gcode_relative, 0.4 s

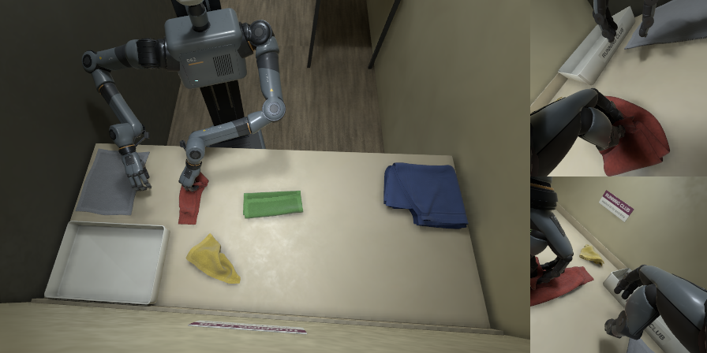R 459 -381 110, 37 5 -93, 93 8 37, 49, tips 16 14 123, 27 80 125, 6 80 125, -16 80 121. L 474 -205 30, -7 8 -99, -66 74 11, 0, tips 18 -44 120, 25 -60 125, 6 -58 124, -13 -53 121. Base. Camera 1009 54 1196, -38 5 -92, 22 97 -4

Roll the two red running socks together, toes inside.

T1 G91 G1 X0.0 Y0.0 Z0.0 A0.0 B0.0 C0.0 S49.7
T2 G91 G1 X-4.7 Y6.8 Z25.8 A2.2 B2.1 C0.1 S0.0
T2 M100 (ring) 0.1 1.0 0.1
